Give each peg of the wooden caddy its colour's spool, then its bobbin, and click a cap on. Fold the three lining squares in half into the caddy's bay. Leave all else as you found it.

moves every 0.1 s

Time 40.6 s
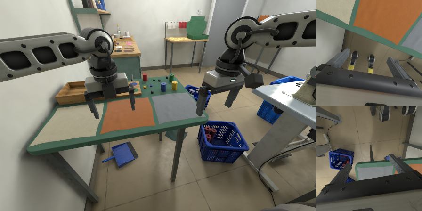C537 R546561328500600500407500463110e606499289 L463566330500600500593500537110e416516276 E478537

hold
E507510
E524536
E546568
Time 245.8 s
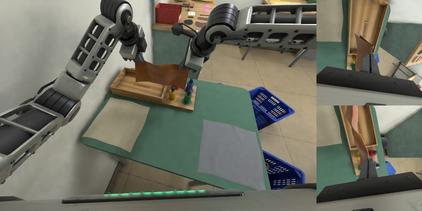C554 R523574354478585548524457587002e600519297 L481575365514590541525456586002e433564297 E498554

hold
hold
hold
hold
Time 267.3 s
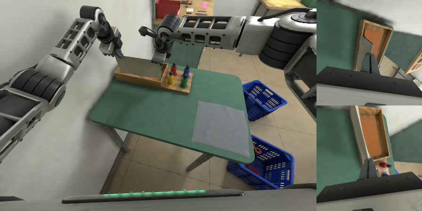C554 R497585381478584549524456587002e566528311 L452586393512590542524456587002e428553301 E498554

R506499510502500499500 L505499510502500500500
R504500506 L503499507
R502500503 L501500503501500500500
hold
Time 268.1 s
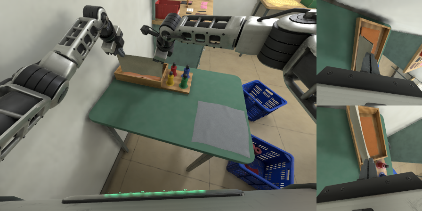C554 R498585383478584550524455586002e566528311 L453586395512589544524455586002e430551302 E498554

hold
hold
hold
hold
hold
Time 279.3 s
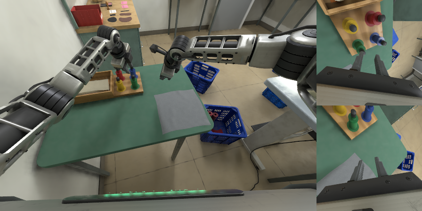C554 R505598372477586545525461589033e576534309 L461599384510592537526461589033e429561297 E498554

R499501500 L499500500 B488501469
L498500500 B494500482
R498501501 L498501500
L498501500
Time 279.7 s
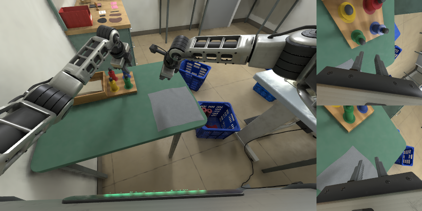C554 R505599372477586545525461589033e576534309 L461599384510592538526461588033e429561297 E498554

hold
L500500500
hold
hold
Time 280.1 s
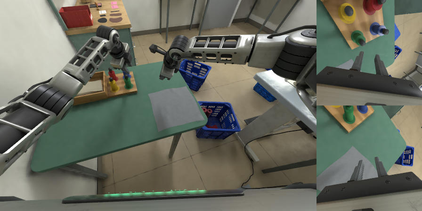C554 R505599372477587545525461589033e576534309 L461599384511592537526461588033e429561297 E498554

hold
R501500500500500500504 L501500499500500500504
R504500499499499500503 L503500497499499500503
R512501495498496501500 L510501490498496501500
R521502492497494501503 L519502483497494501503
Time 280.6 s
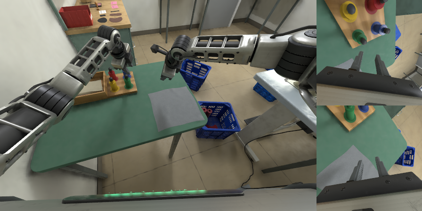C554 R507599371476587543523462590036e579534308 L463600382509593536523462590036e430562297 E498554

R527503490495493501500 L525502479496492501500e506504499
R529502490495492501503 L526502477494491501500e507501501
R529502490495491501500 L527502477494491501500e509500501
R529503490495491501500 L528503476495492500505e509499503
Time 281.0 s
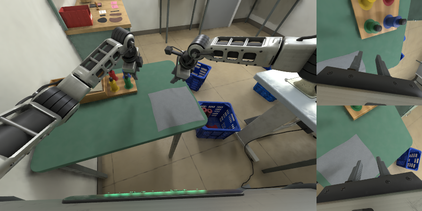C554 R519600366470589533513469594041e590534303 L474600372504595530512469594039e433563297 E498554

R528503490494491501500 L527503477495492500500e510499502
R526505490494492500503 L524505478494492500500e512500502
R523510492494492500500 L523510478493492500500e511500501
R520516492494491500500 L520516478493491500500e509500501
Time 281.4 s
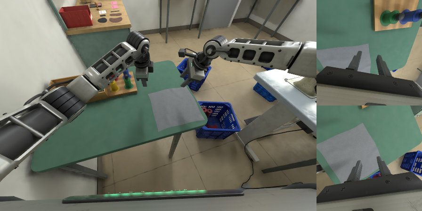C554 R530602362466591522501477597044e597535299 L485603363500597523501477597044e437563298 E498554

R518519493493491500500 L518519478493491500500e510503499
R518520493493491499500 L517520478493491500503
R517520492493491499500 L518521478493491499500
R516521492493491499503 L518521479493492499500
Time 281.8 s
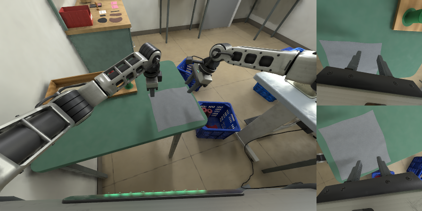C554 R537610360464593509489486598044e597539298 L492611354498599514489486598047e442566296 E498554

R514522493494492499500 L517522480493492499500
R512524494494493499500 L515522482494493499500
R509525494495495498500 L510525486495495499500
R506525495496496498500 L507525490496497499500
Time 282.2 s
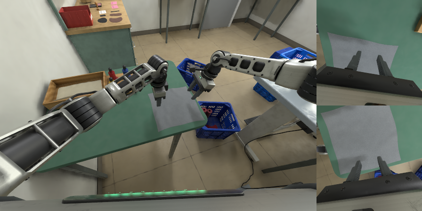C554 R543621356466594495477496597047e594545299 L499622346499600503477497597047e448570294 E498554

R504524497497498499500 L504524493497498499500
R502521498498499500500 L503520495498498499500
R501517499 L502517497
R500513500 L500513499
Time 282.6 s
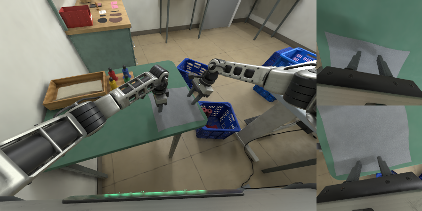C554 R545630355466594491474500597047e590550300 L500631343500600500474500597047e450572292 E498554

R500509500 L500509500
R500506500 L500506500
hold
hold
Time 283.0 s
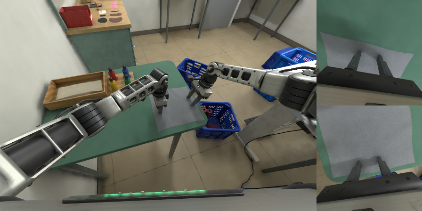C554 R545633355467594491475500597047e589551300 L500634343500600500474500597047e450573291 E498554

R500500500
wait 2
R500501500 L500502501
R499502500 L500504501
R499503500 L500505500
R499504500
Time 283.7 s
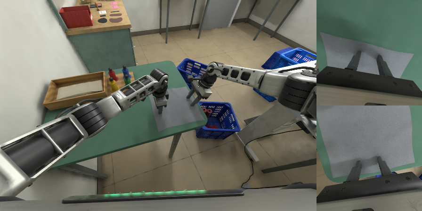C554 R545633356467594492475500597048e588551300 L500634344500600500474500597047e451572292 E498554

hold
hold
R498505499
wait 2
R498505500500499500490 L500505500500500500490
R498505500500499500490 L500505500500500500490
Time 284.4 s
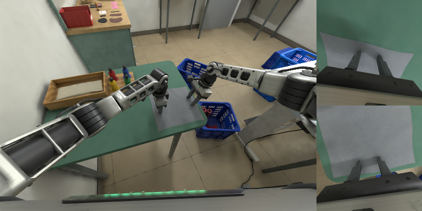C554 R544633356467594491474500597038e588551300 L500634344500600500474500597045e451572292 E498554

R499504500
hold
R499504500500500500492 L499505501500500500492
hold
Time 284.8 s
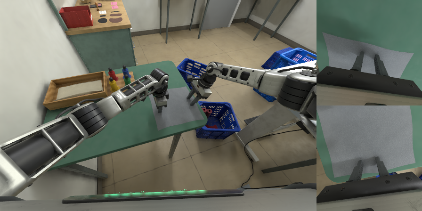C554 R544633355467594491474500597031e588551300 L500634344500600500474500597031e451572292 E498554

hold
hold
R500505500500500500490 L499504500500500500490
R500505500500500500490 L499504500500500500490
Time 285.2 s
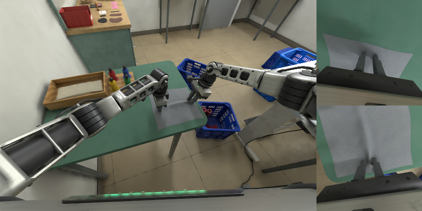C554 R544633355467594491474500597022e588551300 L500634344500600500474500597021e451572292 E498554

L499505500
hold
R500504500500500500493 L499505500500500500493
hold
R500505500
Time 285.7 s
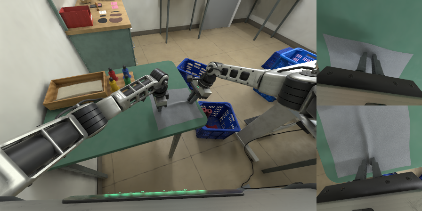C554 R544633355467594491474500597016e588551300 L501634343500600500475500597015e451573292 E498554

hold
R500504500500500500492 L499505501500499500492
L499505501500499500492
R500505500500500500503 L499504501500500500503
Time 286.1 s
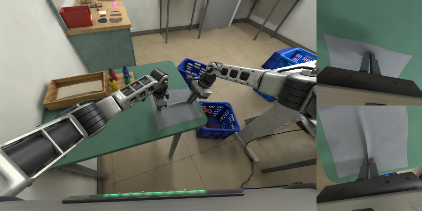C554 R544633355467594491474500597006e588551300 L501634344500600500474500597005e451573292 E498554

hold
R500505499500500500495 L499504500500500500495
hold
L499505500
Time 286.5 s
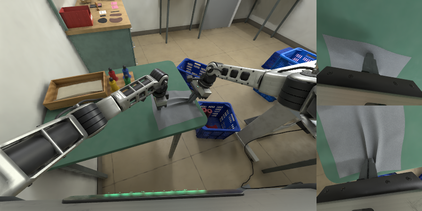C554 R544633356467594492474499597002e588551300 L501634344501600501474500597000e450573292 E498554

R501504499
hold
R501505500
L499504500
hold
R500506499 L499505500
hold
R501505499
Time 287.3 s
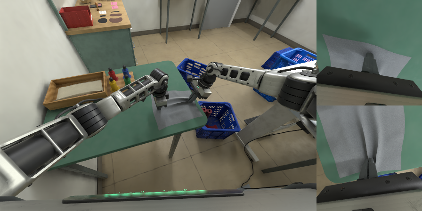C554 R544633356467594492474499597002e588551300 L501634344501600501474500597000e450573292 E498554

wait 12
L499506500
hold
L499505500
R500506499
hold
R501505499
hold
hold
hold
hold
hold
hold
hold
hold
hold
hold
L499506500
hold
L499505500
hold
hold
hold
R501504500
hold
R501505499
hold
L499504500
hold
L499505500
hold
hold
R502503500 L498501501
R503501500 L498498501499500500511
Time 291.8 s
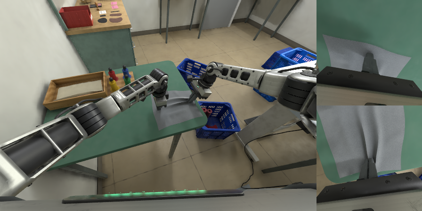C554 R544633355467594491474500597002e588551300 L500634343500600500474500597000e450573292 E498554

R503498500 L499493501500500497500
R502495499 L502488501502500493533
R500492500 L502488500503500491500
R500491500 L501490500503500490513
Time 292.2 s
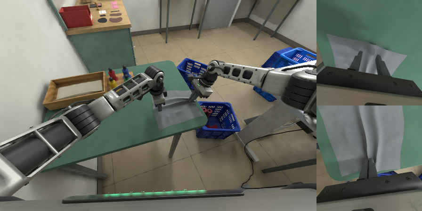C554 R545631355467594491474500597002e590550300 L501629344511599503474500597051e445574291 E498554

R500491500 L501493500502500490500
R500492500 L501495501502500492500
R500494500 L501498500501500496500
R500497500 L501500500500500498500
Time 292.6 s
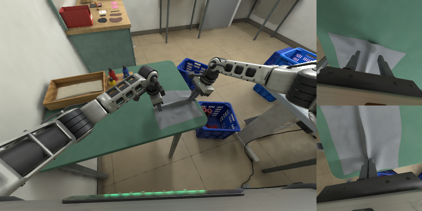C554 R545628355467594491474500597002e591548299 L501627344520598506474500597052e440576289 E498554

R500499500
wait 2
R500500500
L500501500
L500503500
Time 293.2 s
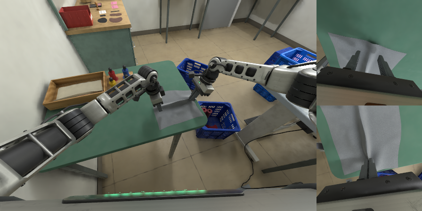C554 R545627355467594491474500597002e591548299 L501627344520598505474500597052e440576289 E498554

L500506500
L500509500
L500510500
L500510500
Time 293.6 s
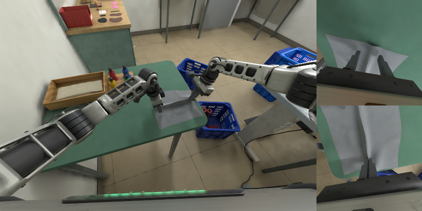C554 R545627355467594491474500597002e591548299 L501631344520598505474500597052e441577288 E498554

L500508500
L500505500
L500503500
hold
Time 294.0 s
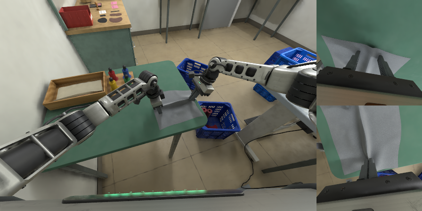C554 R545627355467594491474500597002e591548299 L501633344520598505474500597052e441577288 E498554

hold
hold
L500502500
L500503500
hold
L501504500
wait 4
L500504500500500500490
